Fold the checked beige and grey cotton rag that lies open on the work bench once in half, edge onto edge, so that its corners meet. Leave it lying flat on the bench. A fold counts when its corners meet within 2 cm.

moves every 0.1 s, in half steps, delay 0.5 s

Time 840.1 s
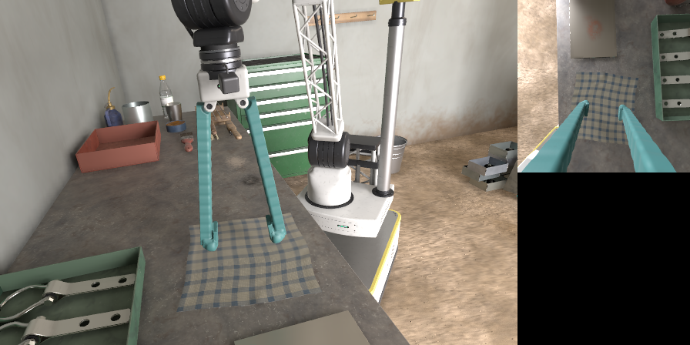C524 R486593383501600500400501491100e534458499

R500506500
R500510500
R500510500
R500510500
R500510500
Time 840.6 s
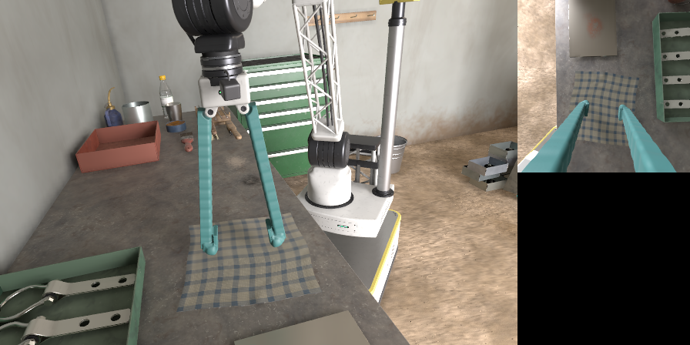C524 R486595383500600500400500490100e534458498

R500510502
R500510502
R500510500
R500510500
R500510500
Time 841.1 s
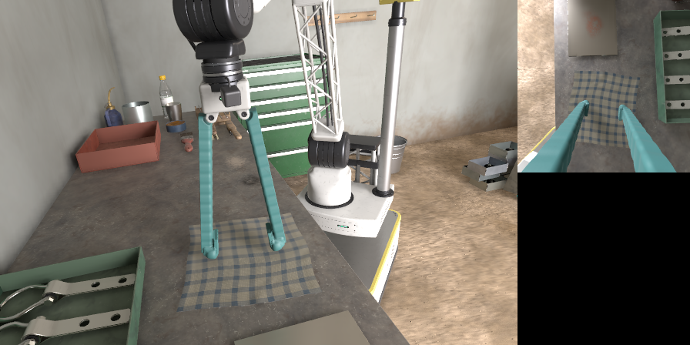C524 R486597383500600500400500490100e534458498

R500500500
hold
hold
hold
hold
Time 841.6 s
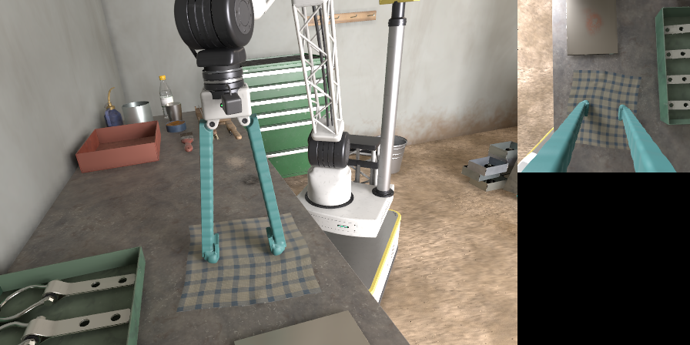C524 R486599383500600500400500490100e534458497

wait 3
R502502500
R512502503500498500500
R525502507500494500500
R539502512500490500500
R551502515500488500500
R557502516500488500500
R553502514500488500500
R545502513502488500500
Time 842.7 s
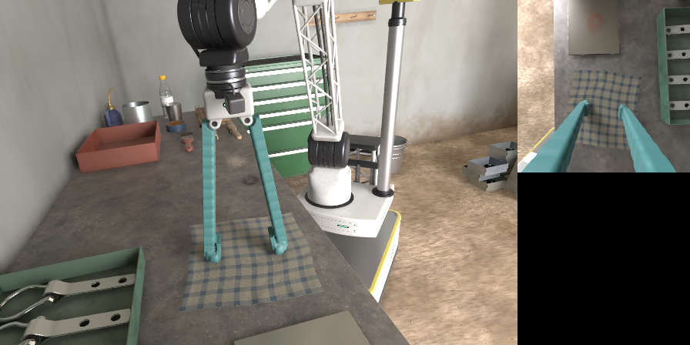C524 R487599383500600500401500489100e534458497

R533502510500492500500
R517502506500496500500
hold
R502502500
hold
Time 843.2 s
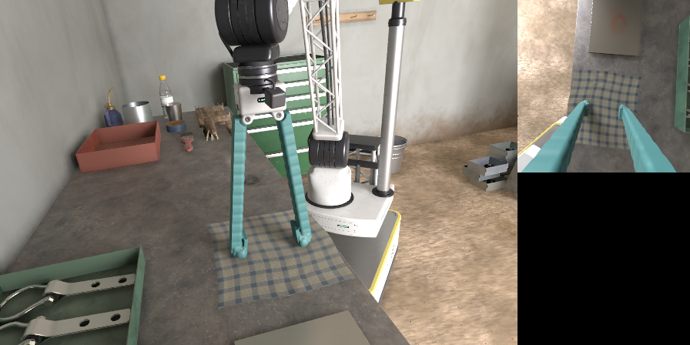C524 R500599387500600500402500479100e540455503

R502500500500500502490
R508486501497500514490
R518470500493500527490
R530464499490500537500
R536470498490500537464
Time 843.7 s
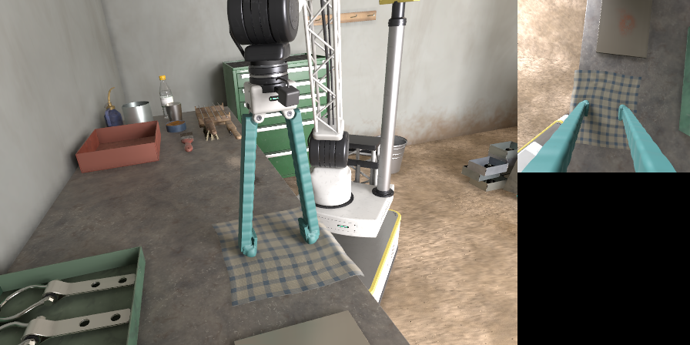C524 R503599388500600500403500476100e542454504

R541476496490498535500
R543482496490498533460
R544486499490500533462
R545490497490500533464
R545494497493500531500
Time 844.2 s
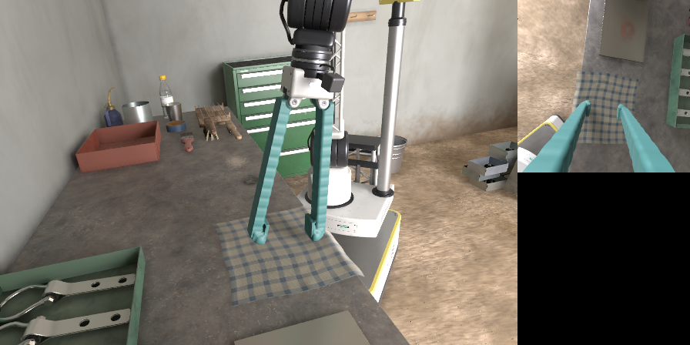C524 R508594388479598495405479477090e551451511

R545496497493500531500
R545500497492500533500
R547502497490500533500
R547506497490500533500
R545510497492500533500
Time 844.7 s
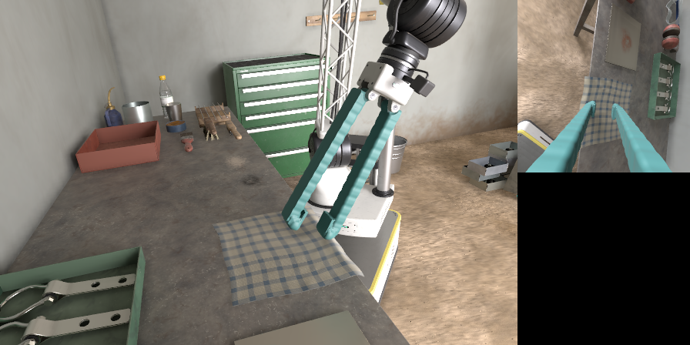C524 R520590387449585487418447479050e564449518

R543518496492500535500
R540524498492500535500
R533530495492500535500
R524536497490502535500
R514542497490502533500
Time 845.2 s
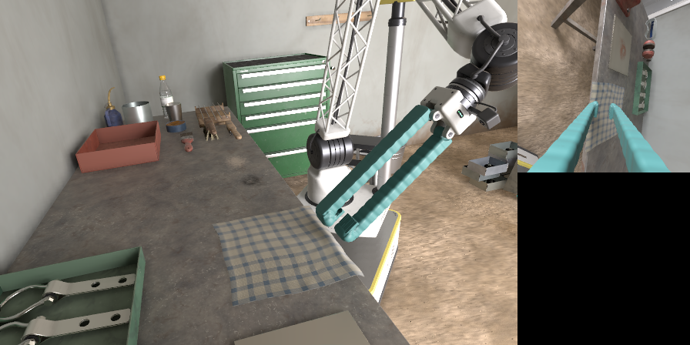C524 R532590386425563480439422484036e578452511

R506540497493500531500
R500528498496500522500
R500512500
R498500502500502502500
hold
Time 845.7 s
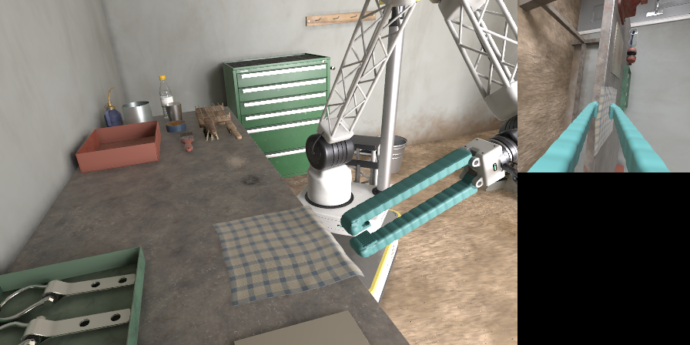C524 R541598385409533476468406492036e598463489

R500502500
hold
R488500499500500498500
R474498495
R469498493
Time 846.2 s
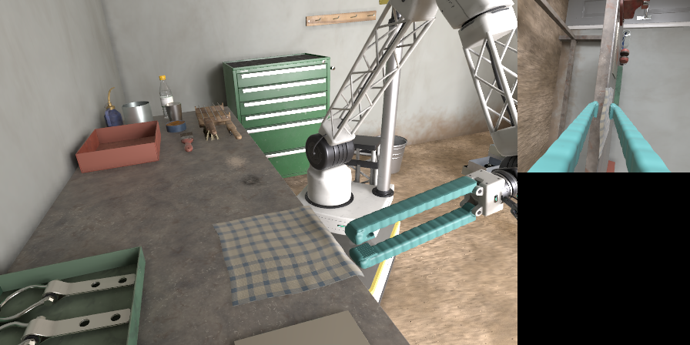C524 R542603384405520475481402495036e609474474

R473498493500500498495
R480496496
R488494499
hold
hold
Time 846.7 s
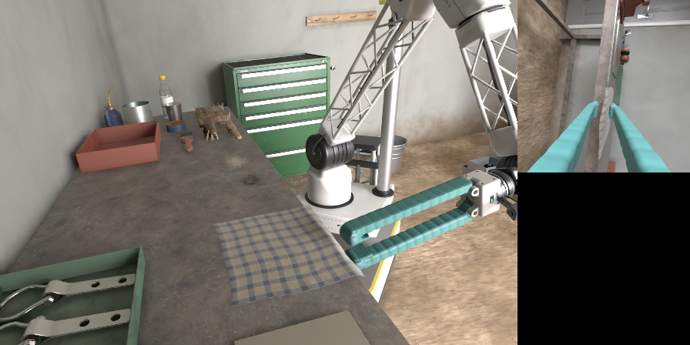C524 R538603384405521476480402495036e607474474

R500500500500500502469
hold
R500500500500500500500
hold
hold
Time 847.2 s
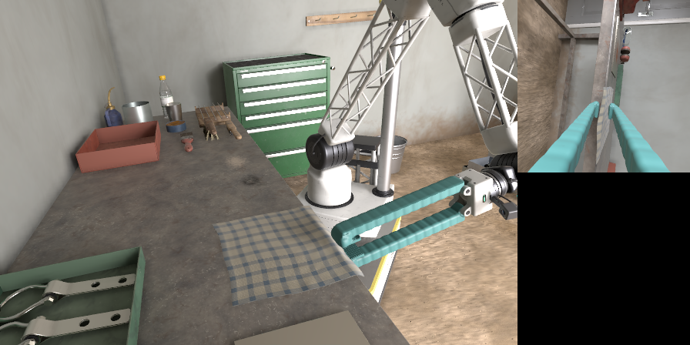C524 R534602383405522476479402495031e604473474

hold
hold
hold
hold
R498496502501500490500
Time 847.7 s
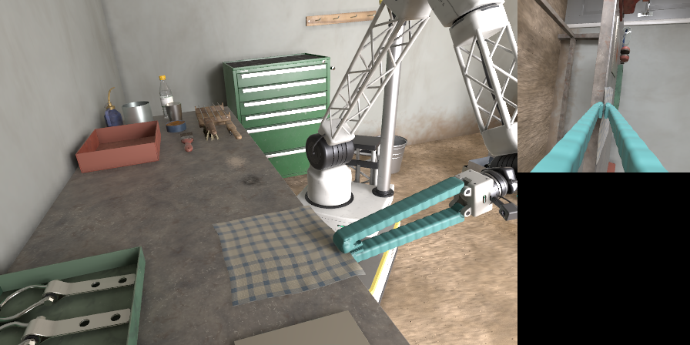C524 R534602383405521476479402495002e604473474

R496492502503502474500
R494488501504504462500
R494488501502504460500
R496488502500504462500
R494488501498506464500
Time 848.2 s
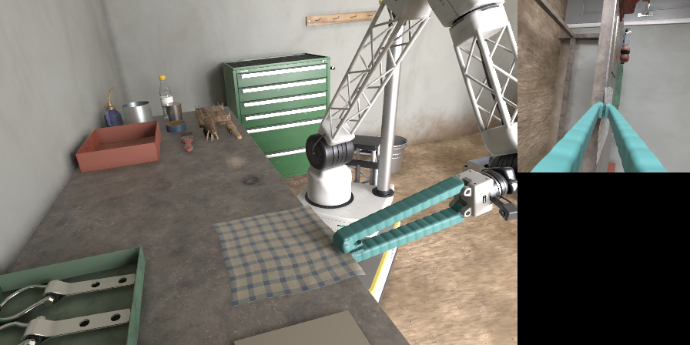C524 R534602383405522476479402495001e604473474

R494490501498508464500
R494492503498508464500
R494492503498508464500
R494492503498508464500
R494494501498510464500
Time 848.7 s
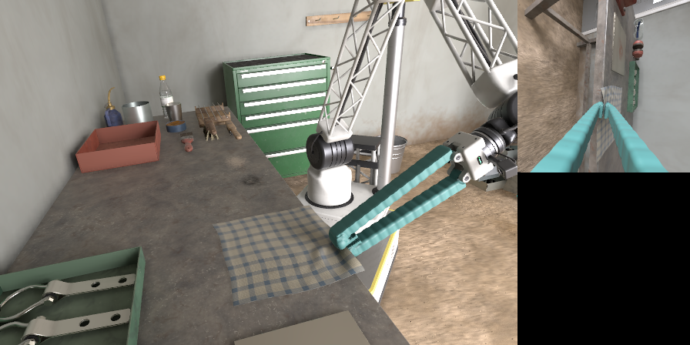C524 R533599383416551481449414495001e590460492

R492494501498512466500
R492494503496512465500
R491494505496512465500
R492496503494512465500
R492498501496512465500
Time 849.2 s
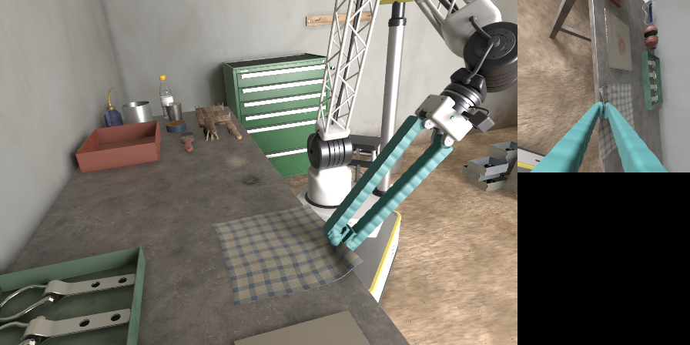C524 R532597384436576486423436501001e576453506

R492496503494512465500
R492498503494512465500
R492498503493512467500
R492500503491512467500
R492498503491512467500
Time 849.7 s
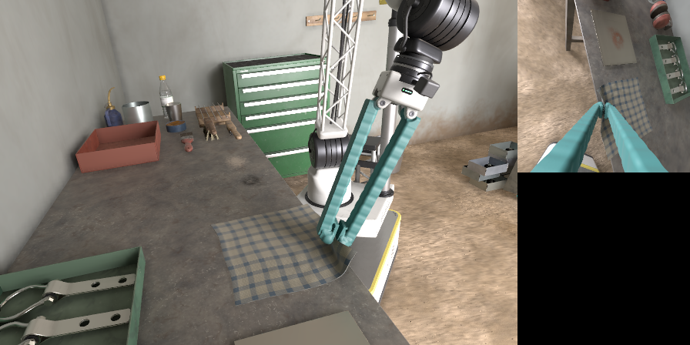C524 R530596385462592488408464513002e565450515

R492498503491512467500
R490498503489512467500
R488498503489512467500
R486498503489512467500
R484500502489512467500
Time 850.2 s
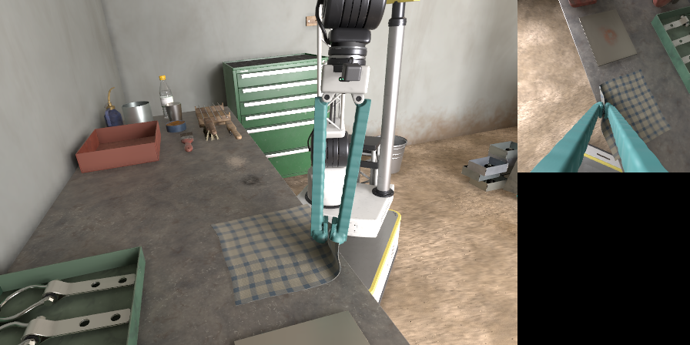C524 R527596385492598484403496525001e556448520

R481498504487512468500
R479498506485512468500
R483498504490508479500
hold
hold
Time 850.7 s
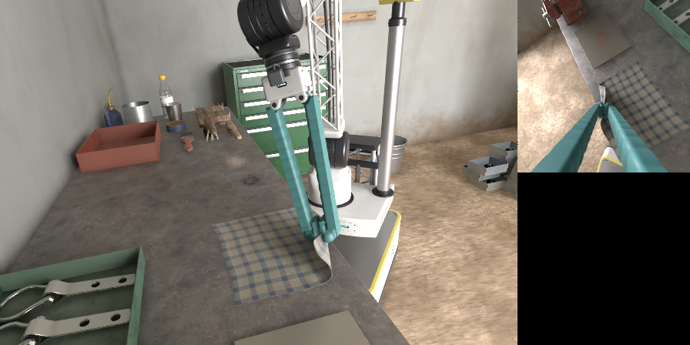C524 R524595386520595474410528534002e548448524

hold
hold
hold
hold
hold
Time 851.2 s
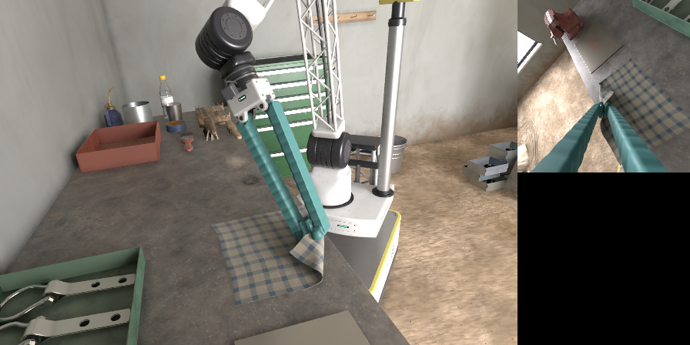C524 R521595387535587465420548537002e540448525

hold
hold
hold
hold
hold
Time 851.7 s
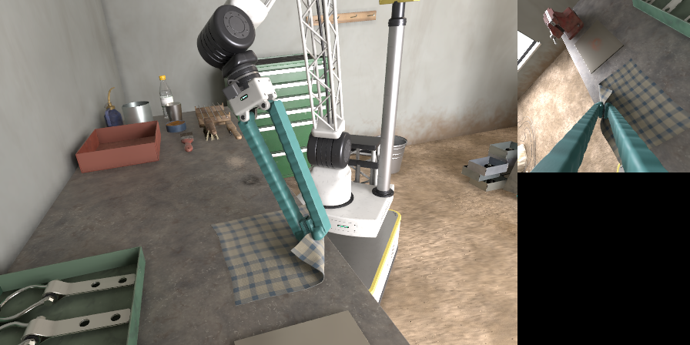C524 R521595387535587465420547537002e541448525

hold
hold
hold
hold
hold
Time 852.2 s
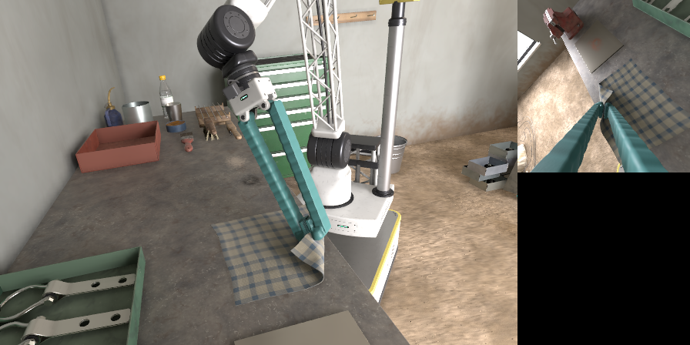C524 R521595387535587465420547537002e541448525

hold
R481498506497502494500
R463498512493504487500
R442500516494502485500
R432502517495498487500
R428502511499488490500
R432502501503478492500
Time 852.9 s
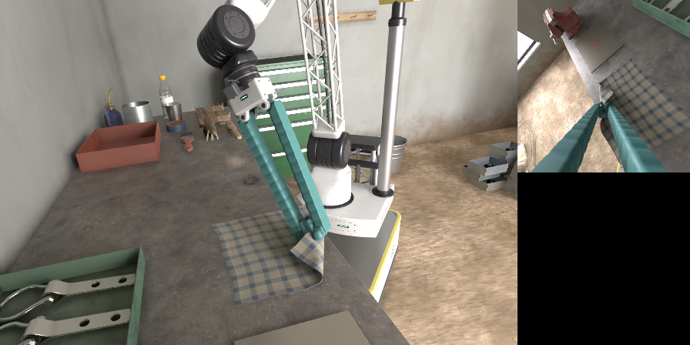C524 R521595387535587465420547537002e541448525

R435506489505470494500
R436506481505468494500
R434504475505468494500
R437504469504468496500
R445504464504468496500
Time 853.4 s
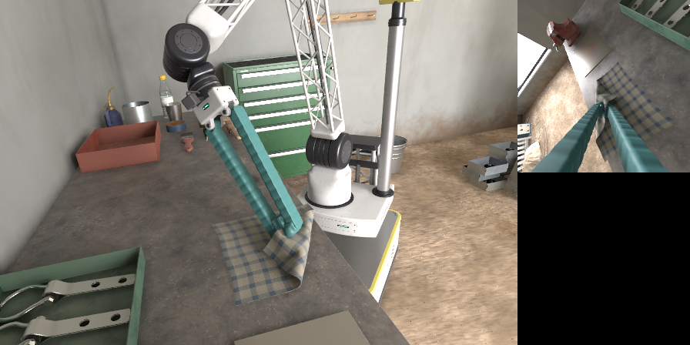C524 R506594390545580461425558533002e529451521

R458504461504466498500
R470504461504466498500
R478502459504466498500
R486502458504466498500
R496504457504466498500
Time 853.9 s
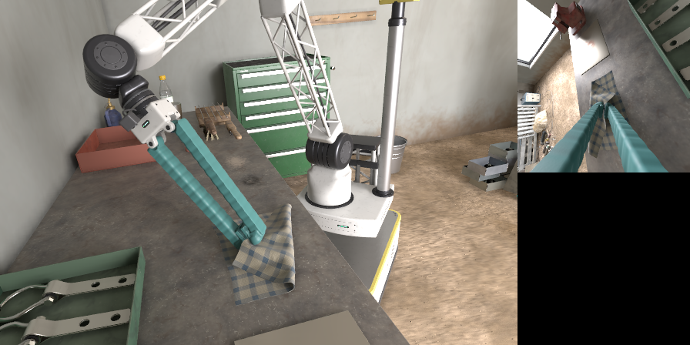C524 R488595386557580480421560514002e506465498

R504504460504470498500
R508502465504474498500
R506500479502484500500
hold
hold
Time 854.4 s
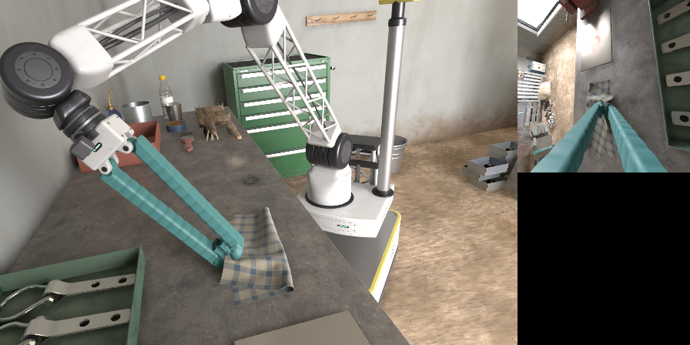C524 R479596376560580503420560492002e493485473

hold
hold
hold
hold
hold
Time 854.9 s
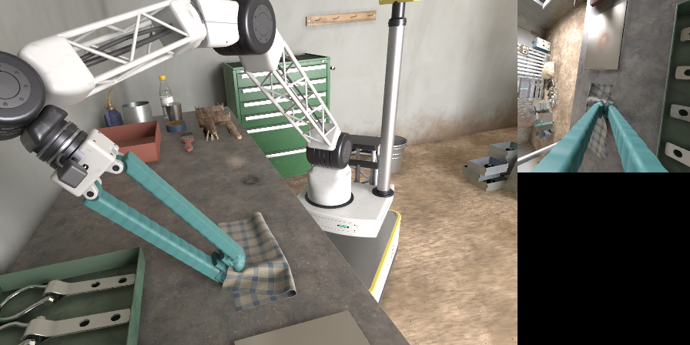C524 R480596369558580517423560479002e491498457

hold
hold
hold
R500500500
hold
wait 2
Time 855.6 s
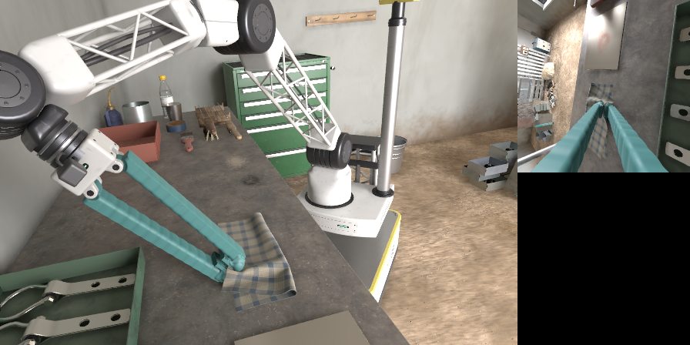C524 R480596369558580516423560479002e491498458

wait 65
R500496500500500500510
R500492500
R500494496
R503498492
R503500486
R506500481
R507500475
R509500471
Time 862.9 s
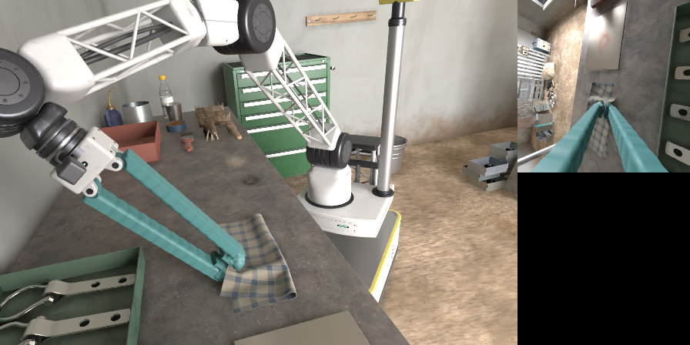C524 R480595369558580516423560479007e491498458

R509500471
R509500475
R503500486
R500500496
hold
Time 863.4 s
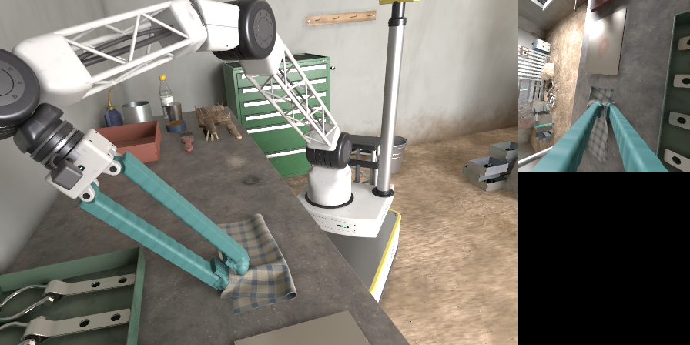C524 R481595363558580516423560479012e491501454

hold
R505500492
R508500485
R510500479
R508498477
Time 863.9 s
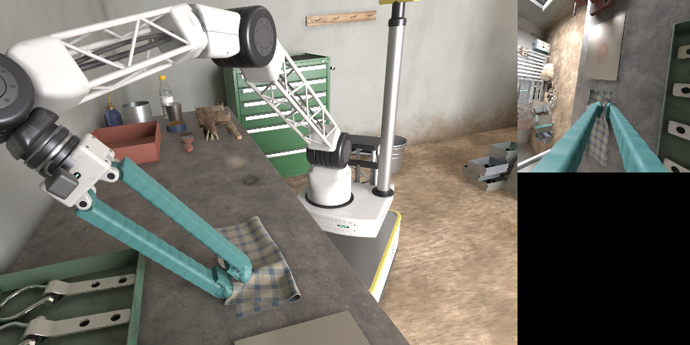C524 R483595359558580516423560479012e490505451

R510500477
R508500481
R505500488
hold
hold
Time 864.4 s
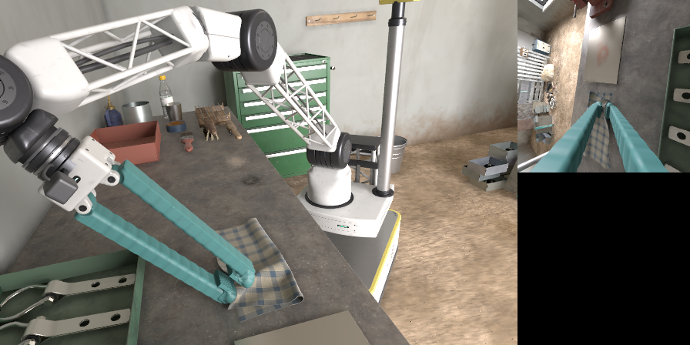C524 R484595356558580516423560479012e491506449

hold
R487488505500500500510
R477478510500502500514
R475476511502512504500
R481478508505522511516
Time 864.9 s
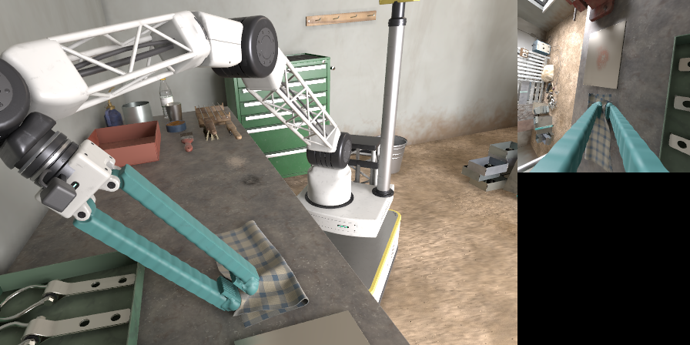C524 R486595352558580516423560479012e491510445

R487478505506530517500
R490482501506532519514
R492482501506534519500
R494486501506534519500
R496482502506534521503
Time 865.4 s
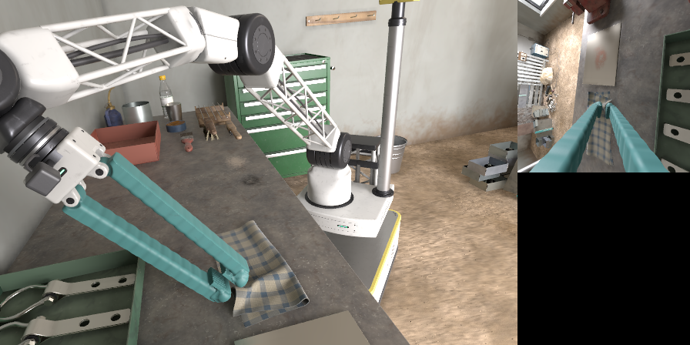C524 R481591354557581514421559484013e489508448

R498482500506532521505
R498482498506532521500
R500484498506534521500
R502482496506534519500
R502482496506534519504
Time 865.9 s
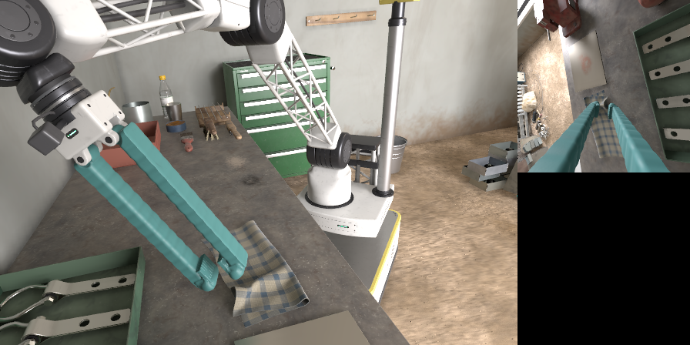C524 R479587355547588503412546513031e497493459

R504486496506534519500
R507484495506532519500
R507488495506532519500
R511488493506534519500
R511486493506534519500
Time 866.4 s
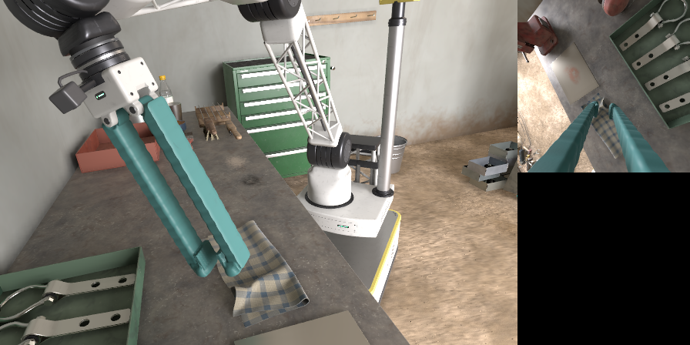C524 R479583354531595497415529543036e508481469

R513492493506532519500
R513494493506532519500
R513494493506532517500
R508498497503520510500
R502500500502506504500
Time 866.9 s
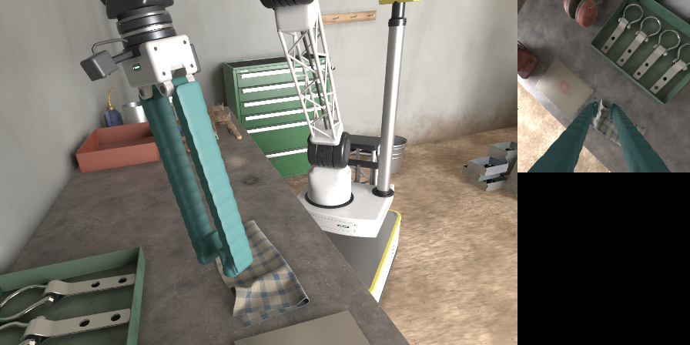C524 R481579352514599496429512569039e519474473

hold
hold
R504508515500502500513
R509522527500504500529
R511540531498506498500
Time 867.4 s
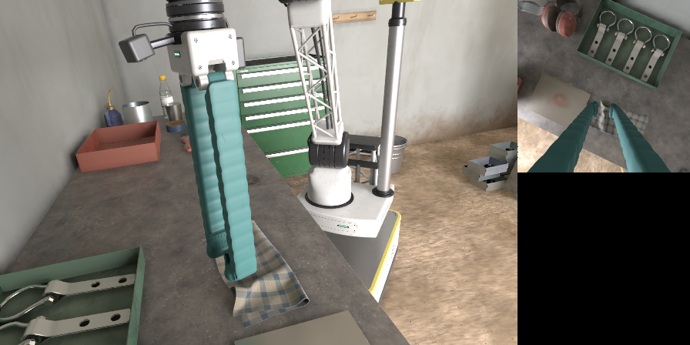C524 R484578351500600499447500585039e528472472

R509556527498508498500
R506560521
R505558513500504500500
R501546506
R502532504500502500500
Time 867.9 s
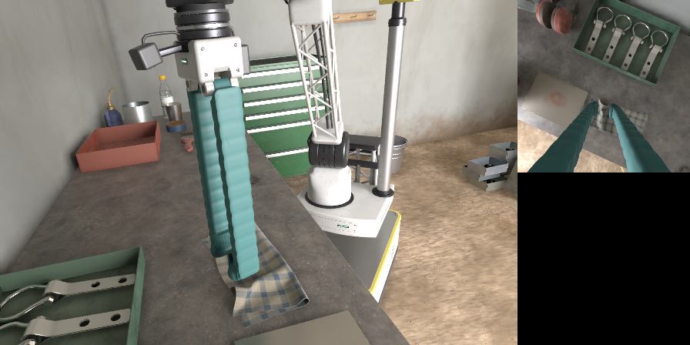C524 R485581355500600500448500586039e529470475

R500516502
hold
hold
hold
R500502500
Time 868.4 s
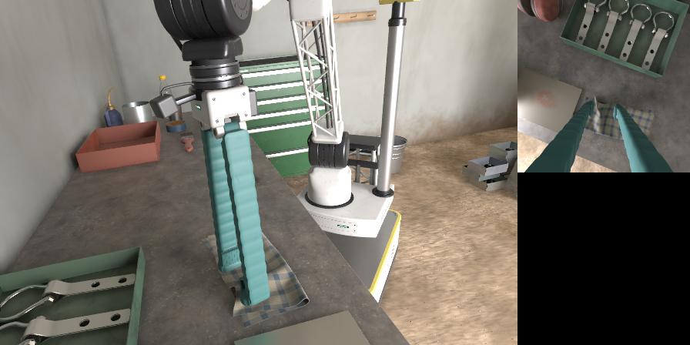C524 R486596359500600499452501588068e530468478

R500504500
R500508500
R500508500
R500510500
R500510500
R500500500
hold
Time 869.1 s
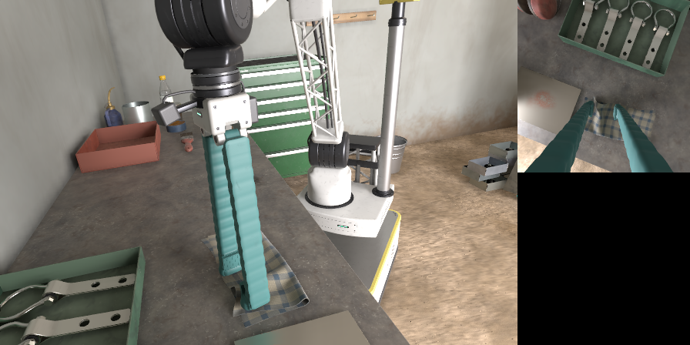C524 R486598359500600499452501588068e530468478

hold
hold
hold
hold
R500502500500500500506
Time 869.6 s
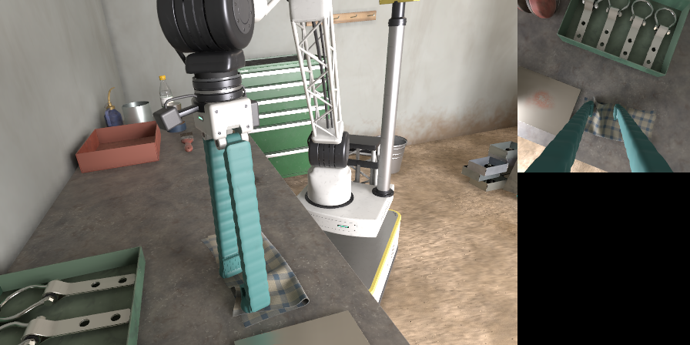C524 R486599359500600499452501588068e530468478

R500502500500500500514
R502502498
R503502494500500498521
R505502492
R505502492
R505502494
R503502494
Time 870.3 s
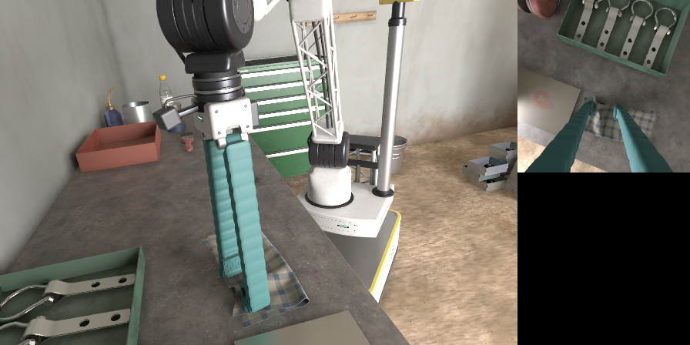C524 R486599359500600499452501588068e530468478

R502502496
R502500498
R500490500
R500474500
R500446500
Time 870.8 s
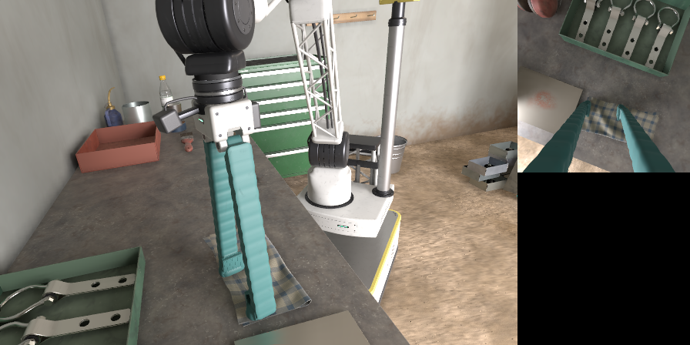C524 R487599357501600500452501588089e530470476

R500422500
R500406500
R500408500
R500440500
R500478500
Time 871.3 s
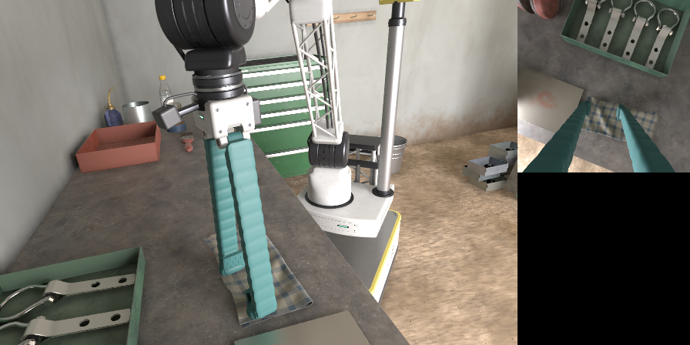C524 R487597357501600499452501588089e530469476

hold
hold
hold
hold
hold
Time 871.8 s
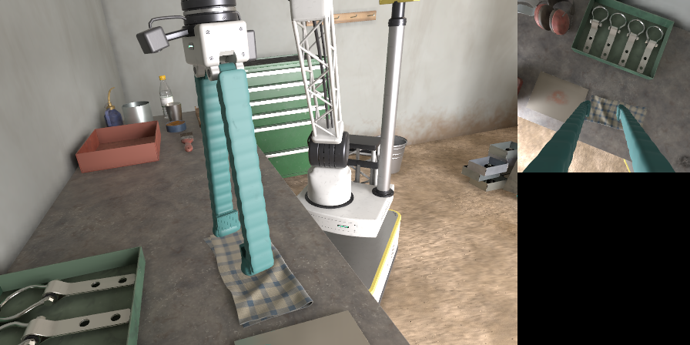C524 R488576357501600499452501588089e531468478

hold
hold
hold
hold
hold
